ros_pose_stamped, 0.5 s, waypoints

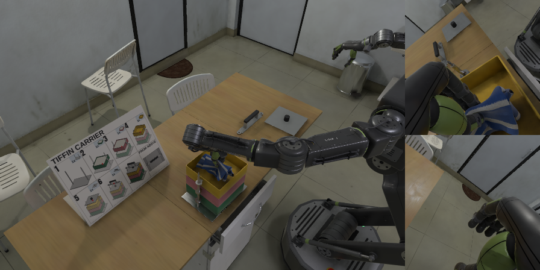R 422 -371 267, 21 -2 -98, 98 0 21, 55, tips 15 12 124, 21 81 126, 4 82 125, -13 82 121, -28 84 110. L 429 523 199, -8 -1 -100, -5 100 -1, 1, tips 14 -33 125, 19 -49 125, 4 -49 126, -12 -47 122, -28 -49 109. Base. Camera -43 1105 1058, 50 -52 -69, -71 -71 1
right_pose: {position: {x: 0.4225, y: -0.3706, z: 0.2672}, orientation: {x: 0.704, y: 0.702, z: 0.070, w: 0.082}}
right_gripper: {position: 0.0548}
right_thumb: {thumb_x: 0.0148, thumb_y: 0.0117, thumb_z: 0.1242}
right_index: {index_x: 0.0208, index_y: 0.0813, index_z: 0.1255}
right_middle: {middle_x: 0.0041, middle_y: 0.0817, middle_z: 0.1250}
right_ring: {ring_x: -0.0126, ring_y: 0.0823, ring_z: 0.1214}
right_little: {little_x: -0.0279, little_y: 0.0841, little_z: 0.1097}
left_pose: {position: {x: 0.4290, y: 0.5228, z: 0.1990}, orientation: {x: 0.022, y: -0.999, z: 0.005, w: 0.038}}
left_gripper: {position: 0.0007}
left_thumb: {thumb_x: 0.0139, thumb_y: -0.0333, thumb_z: 0.1245}
left_index: {index_x: 0.0194, index_y: -0.0489, index_z: 0.1251}
left_middle: {middle_x: 0.0036, middle_y: -0.0491, middle_z: 0.1257}
left_ring: {ring_x: -0.0123, ring_y: -0.0475, ring_z: 0.1216}
left_little: {little_x: -0.0279, little_y: -0.0494, little_z: 0.1090}
base: {forward: 0.0000, left: 0.0000, turn_left: 0.000}

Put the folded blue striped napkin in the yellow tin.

right_pose: {position: {x: 0.4227, y: -0.3705, z: 0.2671}, orientation: {x: 0.704, y: 0.702, z: 0.071, w: 0.081}}
right_gripper: {position: 0.0550}
right_thumb: {thumb_x: 0.0148, thumb_y: 0.0118, thumb_z: 0.1242}
right_index: {index_x: 0.0208, index_y: 0.0815, index_z: 0.1256}
right_middle: {middle_x: 0.0041, middle_y: 0.0812, middle_z: 0.1252}
right_ring: {ring_x: -0.0126, ring_y: 0.0825, ring_z: 0.1214}
right_little: {little_x: -0.0280, little_y: 0.0843, little_z: 0.1096}
left_pose: {position: {x: 0.4305, y: 0.5175, z: 0.1628}, orientation: {x: 0.022, y: -0.999, z: 0.002, w: 0.035}}
left_gripper: {position: 0.0000}
left_thumb: {thumb_x: 0.0174, thumb_y: -0.0549, thumb_z: 0.1168}
left_index: {index_x: 0.0198, index_y: -0.0364, index_z: 0.1201}
left_middle: {middle_x: 0.0044, middle_y: -0.0428, middle_z: 0.1226}
left_ring: {ring_x: -0.0130, ring_y: -0.0473, ring_z: 0.1219}
left_little: {little_x: -0.0275, little_y: -0.0497, little_z: 0.1090}
base: {forward: 0.0000, left: -0.0001, turn_left: 0.000}
